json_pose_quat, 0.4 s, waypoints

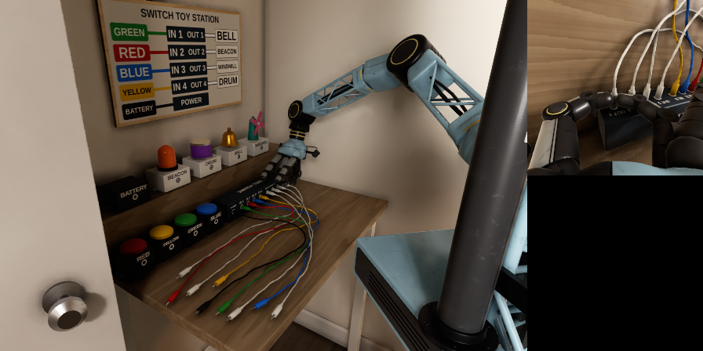R 825 203 36, -25 26 -94, -65 67 35, 3, tips 0 -15 159, 30 126 155, 0 11 161, -30 126 155. Base. Camera -346 504 528, 92 -17 -35, -18 -98 0
{"arm": {"position": [0.825, 0.203, 0.036], "rotation": [0.067, 0.369, -0.912, -0.167], "gripper": 0.003, "thumb": [0.000, -0.015, 0.159], "index": [0.030, 0.126, 0.155], "middle": [0.000, 0.011, 0.161], "ring": [-0.030, 0.126, 0.155]}, "base": [0.000, 0.000, 0.000]}

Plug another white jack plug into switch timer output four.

{"arm": {"position": [0.825, 0.204, 0.037], "rotation": [0.066, 0.370, -0.911, -0.168], "gripper": 0.014, "thumb": [0.000, -0.022, 0.159], "middle": [0.000, 0.017, 0.161]}}
